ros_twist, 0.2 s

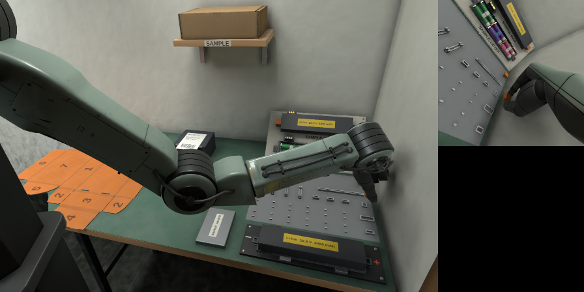R 190 -730 73, -9 -35 -93, 92 -39 6, 3, tips 20 40 148, 21 73 150, 8 53 79, -14 50 70. Base. Camera -344 -315 578, 86 -4 -51, -9 -99 -6

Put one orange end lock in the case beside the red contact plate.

twist: {linear: {x: -0.223, y: 0.110, z: 0.009}, angular: {x: 0.00, y: 0.00, z: 0.00}}
gripper: {position: 0.000}
thumb: {thumb_x: 0.000, thumb_y: 0.000, thumb_z: 0.000}
index: {index_x: 0.000, index_y: 0.000, index_z: 0.000}
middle: {middle_x: 0.000, middle_y: 0.000, middle_z: 0.000}
ring: {ring_x: 0.000, ring_y: 0.000, ring_z: 0.000}
cmd_vel: {linear: {x: 0.000, y: 0.000}, angular: {z: 0.00}}
